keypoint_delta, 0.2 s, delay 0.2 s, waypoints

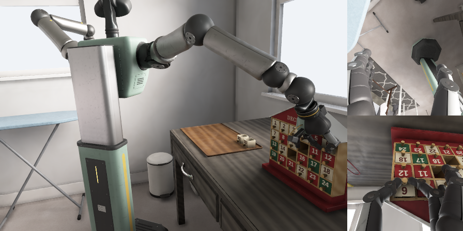R 461 308 715, 50 84 22, -41 0 91, 12, tips 0 -16 145, 23 78 145, 0 14 147, -23 78 145. L -558 105 1667, 0 100 0, 91 0 -40, 126, tips 0 76 145, 23 -74 147, 0 -74 147, -23 -74 147. Base. Camera 1303, -1 24 97, 100 5 0

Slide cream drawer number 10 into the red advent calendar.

R498507494517487508508487520t500497500i500511494m500504500r500512493 L501500501 B500499500
